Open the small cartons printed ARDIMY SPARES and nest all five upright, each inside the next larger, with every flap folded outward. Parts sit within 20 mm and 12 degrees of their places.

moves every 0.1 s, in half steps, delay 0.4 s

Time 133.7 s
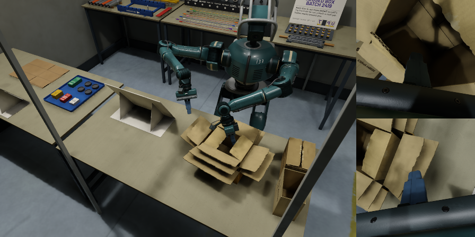C543 R507730504512586451401515501000e474681600 L567752461530587461514537592000e622683494

R519504487506496506500 L549496465521500528500
R536508474512492514500 L549512465520500529500
R554514456518488523500 L546528466520498529500
R569518446524484529500e554438368 L541538469521500528500
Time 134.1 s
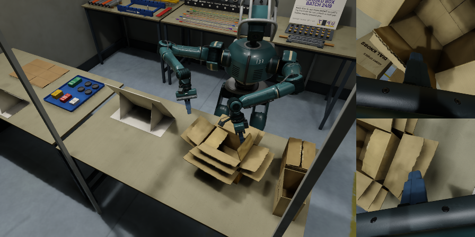C543 R507730504513586451401515501000e474682601 L576742455522592467511532594000e635677491

R578518441530482532500 L536546474519500527500
R581518437531482533500 L530550478517500526500
R583520436532482531500 L521550486517500524500
R585520437533480529500 L513540492516500522500
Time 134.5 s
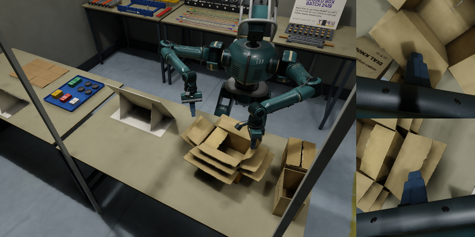C543 R514732498506591459400505496000e477675587 L586744448501598481505518598000e655681486

R583520438533480527500 L506498495508500513500
R580522439532482525500 L503452497503498505500
R573538448526486519500 L505430491503480505500
R563556455517490512500 L512434481505460510500
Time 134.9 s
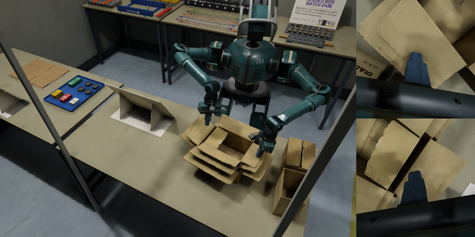C543 R532736484487597481403483481000e498667554 L593755443481598495503505600000e666692485

R541568471512494510500 L517442474508444515500
R517572486507498511500 L520450471512432521500
R501568496505500512500 L520456469516430524500e536484511
R496562501507500513500 L521458467516430524500
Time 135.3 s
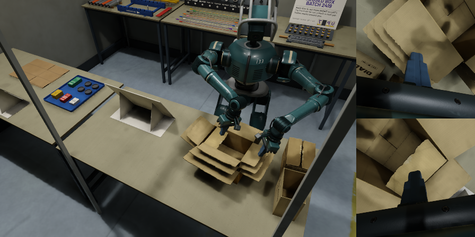C543 R549742471471596503411474463000e528675532 L594748441473596498496501600000e670691486

R482542509508500513500e517540493 L518462470516438522500
R471522518510500516500e501526496 L514468475516448522500
R469506519510500516500 L509480486510470514500
R475496519508498513500 L504492495503490505500
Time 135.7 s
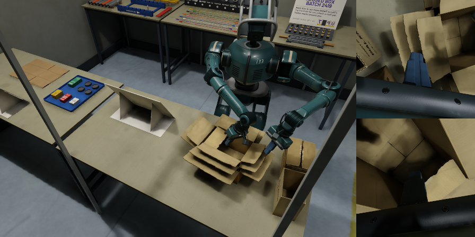C543 R555757467463592509414470459000e542689527 L599736435462592491451488586000e677687488

R484484512
R492472504500500500500
R496462501497502495500
R495456503495500494500
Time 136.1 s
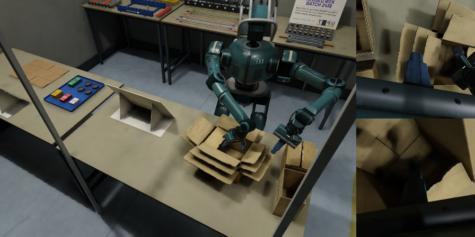C543 R550764470453587516418463456000e544695526 L602730430453587484426471561000e682686490

R487448508
R479444514499500497500
R471444520497502495500
R462448526494500492500
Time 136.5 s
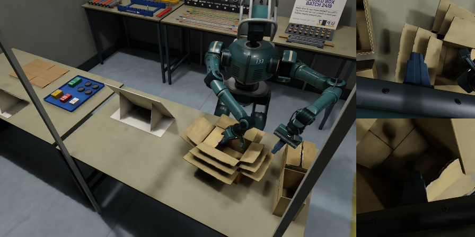C543 R548758472451586517419463456000e541690526 L602729430453587484425471560000e683686490

R457462530490500484500
R452474533484500476500
R449490534482500471500
R449504534480502471500
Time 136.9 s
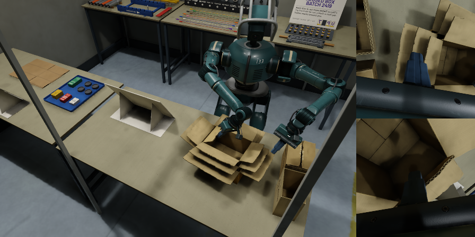C543 R543746475454588514417464457000e532680530 L602729430453587484426471560000e683686490

R452520533480502471500
R457534530480500471500
R464544528482500471500
R467550523481500473500e437534566
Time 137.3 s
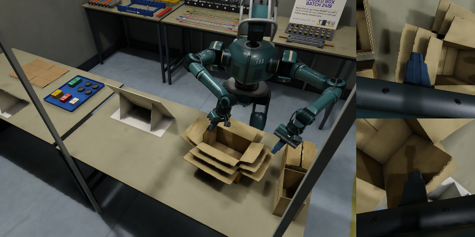C543 R533740482469595504413473460000e511672541 L602729430453587484426471560000e683686490

R476556516481500473500
R486554510485500474500
R492508506490500484500
R495454503495502494500
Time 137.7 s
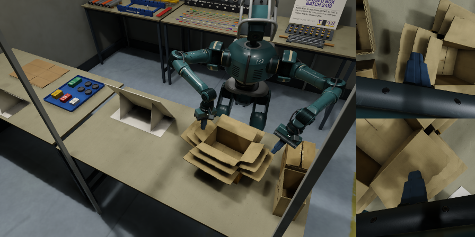C543 R524747489491599489408487463000e491677557 L602729430453587484426471560000e683686490

R491428503495518496500
R480430504492538493500
R470442507489554488500
R466450508484566484500e486484550
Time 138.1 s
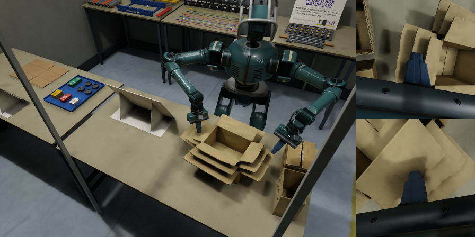C543 R520755492508597477407499464000e482684568 L602730430453587484426471560000e683686490

R464454507483572480500e486490552
R462456507483572476500e486496552
R465462506483564476500
R471468505486552479500
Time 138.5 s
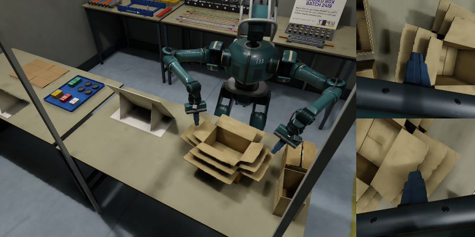C543 R516740493506595469401503489000e479680576 L602729430453587484426471560000e683686490

R484480503492532487500
hold
R500500500
R500500500500500500500
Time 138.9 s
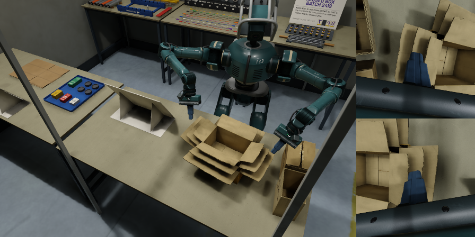C543 R508731494502589454411522539000e476679588 L602729430453587484426471560000e683686490

hold
hold
B500503502
B501509505
B501515509
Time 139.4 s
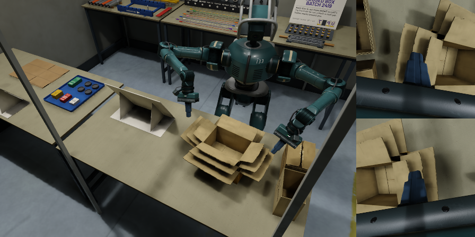C543 R506728495501587451419529550000e475679590 L602729430453587484426471560000e683686490

B501521512
B502526515
B502530517
B502532519
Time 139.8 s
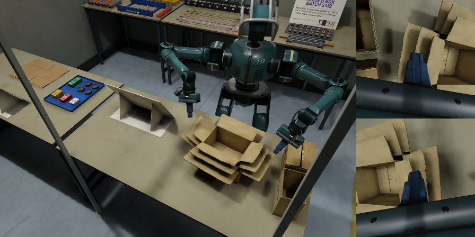C543 R509728493501587451418529549000e477679589 L606729429453587483425471559000e685686490

B502533519
B502534519
B502532518
B502529517
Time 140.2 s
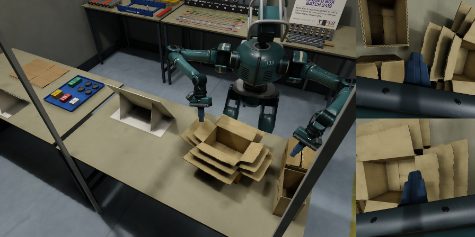C543 R525728483504587451416529545000e487679578 L625730424454587481422471556000e699686489

B502525515
B501520512
B501514508
B500507504
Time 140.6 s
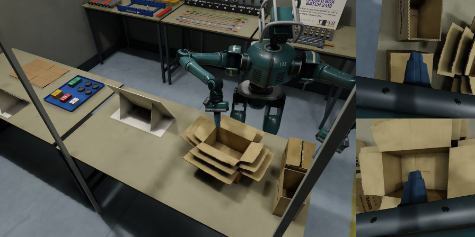C543 R545728473506587451413529540000e502679565 L648730419455587478419471551000e719686489

hold
hold
hold
hold
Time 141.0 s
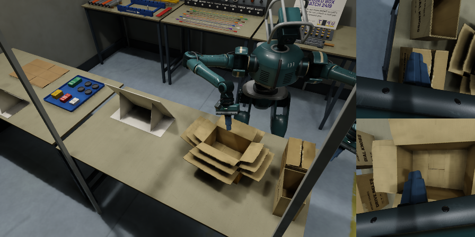C543 R556728467508587451412529537000e512679558 L661729417456587477418471548000e731686489

hold
hold
R511502497 L502504507483526493500
R523504495497498501500 L507510513465554485500
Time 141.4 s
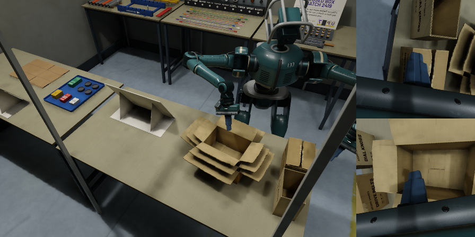C543 R556728467508587451412529537000e512679557 L661730417456587477417471548000e732686489

R533506494495498503500 L510512514459562483500
R540508492494500505500 L508512515459562483500
R550512489494498505500 L506512514460562481500
R559512487494496505500 L508512515460562479500
R565512487494498505500e530482453 L508512515460560479500
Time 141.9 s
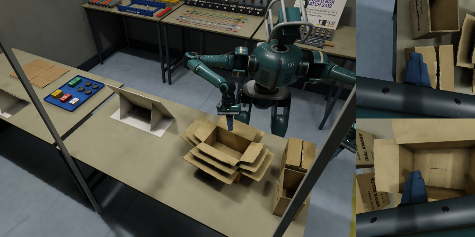C543 R559729467508587451412529537000e513679556 L662730419456586474428483567000e734687490

R570514484492498506500 L508512515459560478500
R572514485492498506500 L508510513459560477500e520504515
R572514485492496506500 L506510514462560475500e519502514
R572514485492496506500 L506512514460560475500e519506514
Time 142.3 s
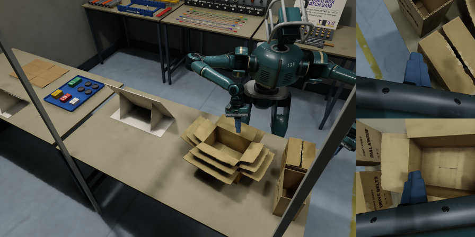C543 R569731464506585447410527534000e516677548 L664733422456584469467517593000e740690493

R572516485492498506500 L508514513460560475500e522510517
R570514484492498506500 L508512515460558473500e520508517
R570514484492496506500 L508510515458558472500e518504516
R571514487494496506500 L508510515458558472500
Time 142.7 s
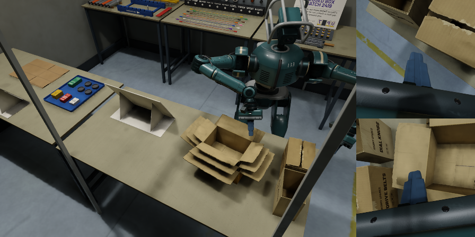C543 R585734461503582443408525531000e525674536 L665735425455582464516547587000e744691497

R569514486494498506500 L508510513459556470500
R566514485492498504500 L508512515460556468500
R561512486492498504500e559502466 L506512514460556468500
R552510489494498505500 L506512514460556468500
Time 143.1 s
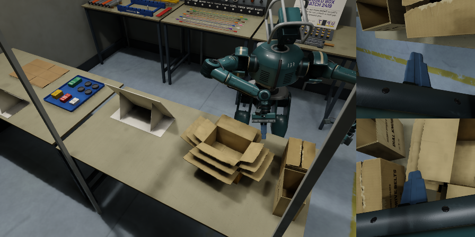C543 R601738458500578438406522528000e537673524 L667738429455579459561561551000e749693500

R542508492496498505500 L508512515460554468500
R533508494497498503500 L508512515458554466500
R525504495 L507510513462550469500
R513502498 L504506508477530480500
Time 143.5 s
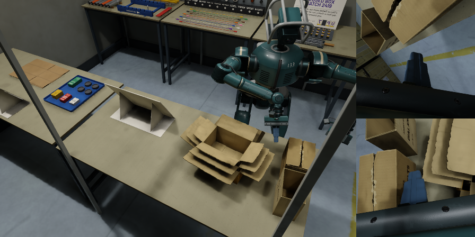C543 R616741454498575434405519525000e551674515 L668741432455577454586551500000e752694504

hold
hold
hold
hold
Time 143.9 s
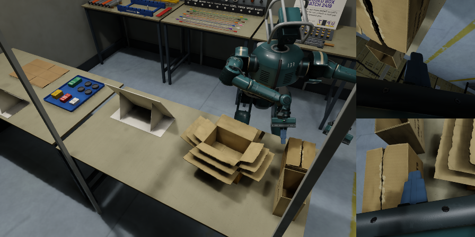C543 R624742453496574432404517524000e559676511 L670743435454573450585522453000e755695507

R494516498497500501500 L494512492
R489534496497502501500 L488526486
R495546496 L486540491e490506486
R505548497 L489546501e489504488
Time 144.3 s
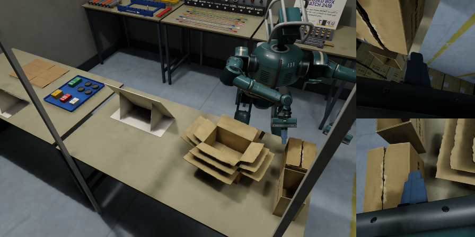C543 R624742453497574432404517524000e559676511 L670743435454573450584517448000e756696507

R511542497 L490542505e494508492
R514530494 L488530505
R517516493 L483518507
R518508495 L482506509
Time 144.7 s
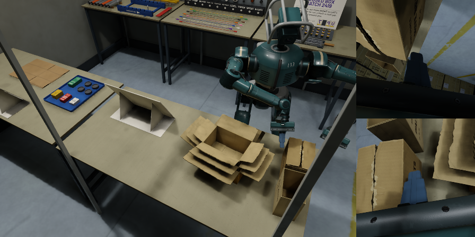C543 R623750452495573432405517524000e560679510 L668750433454573450584517448000e753697505

R519502491e518498495 L481500509
R519500491 L481500509
R512498495
hold
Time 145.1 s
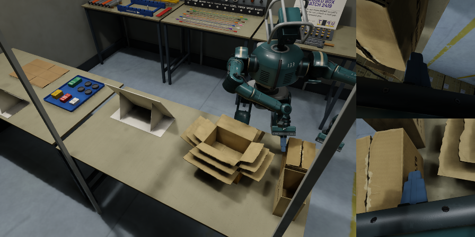C543 R626756451495573432404517524000e563684507 L665756435454573450584517448000e751698503

L487500507501504503500
hold
hold
R514476496 L485480508
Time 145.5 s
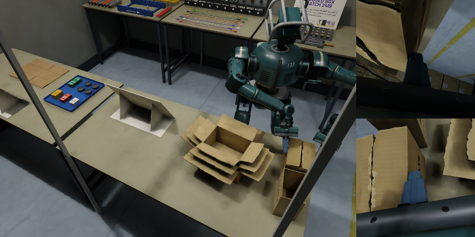C543 R628756450494573432405516525000e567684507 L663756435456573449585516450000e750698502

R516452495 L482454509
R518422495499494496500 L477424512501502503500
R516402495499490496500e490446518 L474404517501500503500
R507388492497480497500 L467390525501490504500
R498382493497468495500 L462384534501480504500e481452488
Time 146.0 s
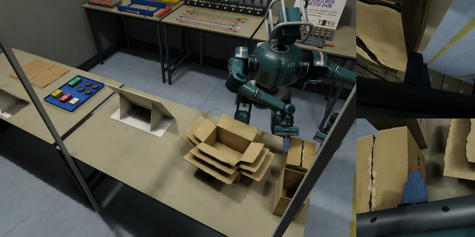C543 R628753449493573432405515526000e567684507 L663753435456574449585516450000e750698502

R490380493500460494500 L456384539501474504500e470440482
R488386492499456496500 L453388542501470504500
R487404489499452496500 L450406545501464504500
R486422491500446494500 L448426546498460506500
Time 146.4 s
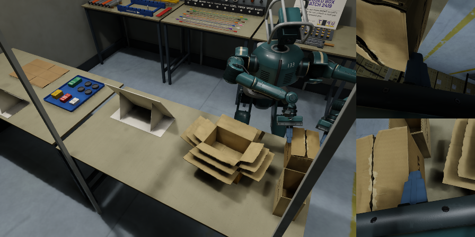C543 R627732448498573432403514519000e563673511 L661732438462574445590515458000e750692502

R485444493500444494500 L443448547498458506500
R489464494500444494500 L441464548499456504500
R491476495500442494500 L437476545499456504500
R494482498500442494500 L436482543498456506500
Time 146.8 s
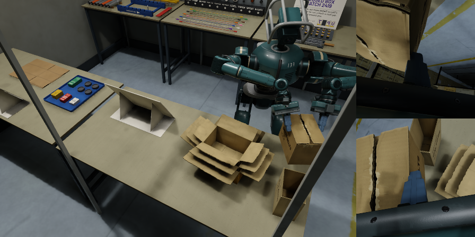C543 R619710446518574435402514489000e548666520 L655710446480574436598515487000e741678497

R497490501500442494500 L435490540498456506500e382452494
R501494504500442494500 L433494540497454503500e377442511
R501498509502442494500 L432496535497454503500e376444526
R503498511503442497500 L431498533497454503500e379452537
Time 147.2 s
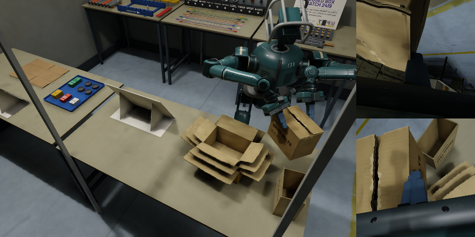C543 R612703444541574447413515453000e537673525 L645703456505574433596515524000e721666491

R506500514503442497500 L432498529496454505500e382462547
R507500517504442495500 L431498524496454505500e385474552
R507500519504442495500 L433498519497456503500e389486553
R508500521503448497500 L439498512495462503500e404502543
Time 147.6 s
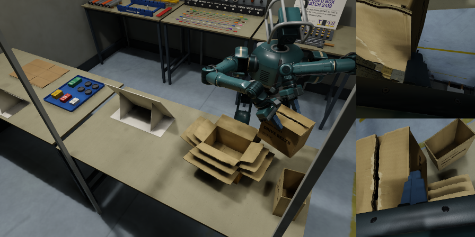C543 R606702442559573466437515424000e536681522 L633702465530573439580515558000e695654492

R512498521505466497500 L461498502494478505500e447508523
R517500520
L494498486494502505500
hold
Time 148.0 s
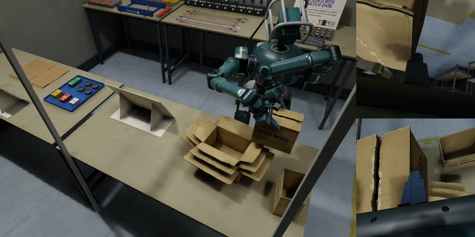C543 R603702442567573489469515406000e543685516 L620702473551573455554514583000e669649503

L495498484
B500499499
B501498496
B502497494
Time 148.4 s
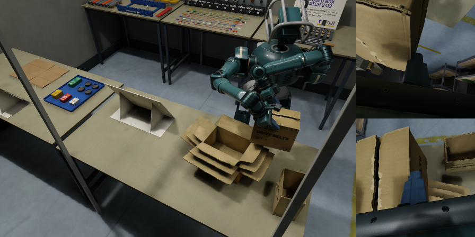C543 R603702443568573495476515404000e547685514 L618702474554573458547515587000e662650506

B502497492
B503496490
B503495487
B503494486
